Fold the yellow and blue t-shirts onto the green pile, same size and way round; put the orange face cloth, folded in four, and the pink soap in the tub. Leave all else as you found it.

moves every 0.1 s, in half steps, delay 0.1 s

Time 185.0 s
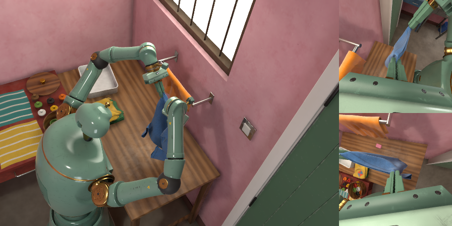C551 R544797473509590542588513454002e538791392 L528792508543573447422500437003e446789554

R496502500497466488500 L496482498504500504500
R496502498499466488500 L496482496504498502500
R498502498501466488500 L496484496504498502500
R496502500501466488500 L496484496504500504500
R496500500501466488500 L496482496
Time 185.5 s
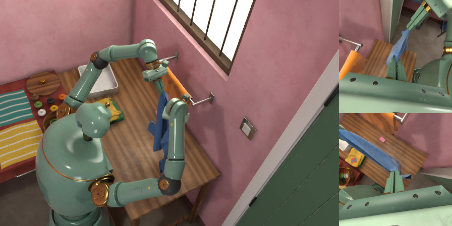C551 R544798473506590543599502483002e538791391 L527788507541577450423500436003e447786549

R498502500501466488500 L496482496502500502500
R498502500501466490500 L496482496504500502500
R496502500501466490500 L496482496504500504500
R496502500501466488500 L496484496
R496502500501464488500 L496484496502500502500
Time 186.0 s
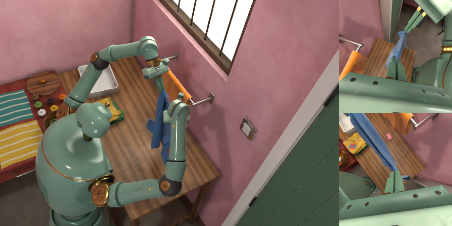C551 R543799473502589545599491514002e539793391 L526784507539579452423500437003e448783545

R496502500499464488500 L496482496504500502500
R496500498499468488500 L498482496504500504500
R498500498501474490500 L498486496
R498500500501480494500 L498490498
L498494500
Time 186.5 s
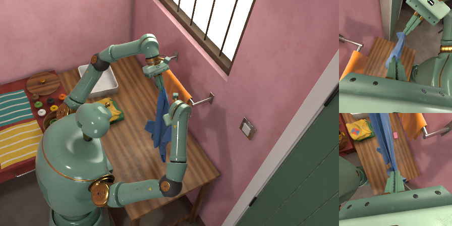C551 R543799473498589546590482540002e540793391 L526780506538581454423500437003e449780540

R498500500500496498500
hold
R498500498500500500500
hold
hold
